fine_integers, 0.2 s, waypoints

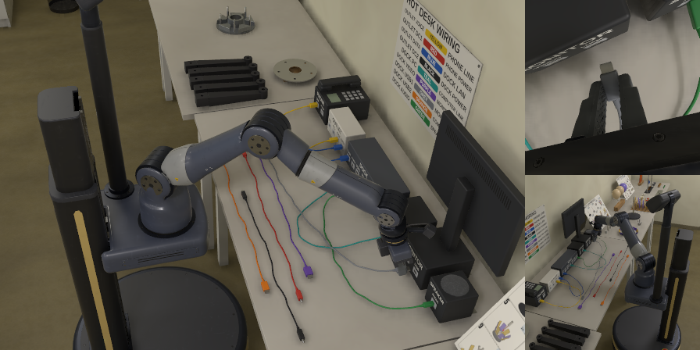R 610 -372 65, 27 -4 -96, -12 -99 0, 16. Base. Camera -38 -1305 1280, 21 73 -65, 96 -26 2
60956,-37250,6463,30855,-1897,4266,1597,0,0,0

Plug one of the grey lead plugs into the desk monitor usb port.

62105,-37210,4766,31046,-417,4279,0,14,-4,3
